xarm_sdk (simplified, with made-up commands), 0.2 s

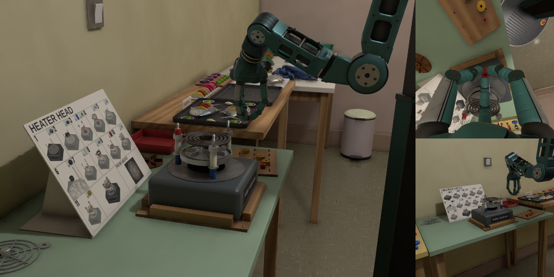R 304 -267 194, 0 -1 -100, 3 100 -1, 10, tips 0 -13 152, 12 7 152, -11 6 152. Base. Camera 908 832 517, -39 -87 -30, -91 40 1
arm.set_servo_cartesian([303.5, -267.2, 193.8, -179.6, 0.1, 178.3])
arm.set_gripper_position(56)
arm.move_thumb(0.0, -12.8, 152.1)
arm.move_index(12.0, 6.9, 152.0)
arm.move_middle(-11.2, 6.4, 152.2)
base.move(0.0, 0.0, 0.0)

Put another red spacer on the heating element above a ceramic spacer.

arm.set_servo_cartesian([337.8, -236.5, 221.6, -180.2, 0.0, 179.8])
arm.set_gripper_position(0)
arm.move_thumb(0.0, -3.0, 147.2)
arm.move_index(-1.3, -0.7, 144.5)
arm.move_middle(2.0, -0.7, 145.0)
base.move(0.1, 0.0, 0.0)
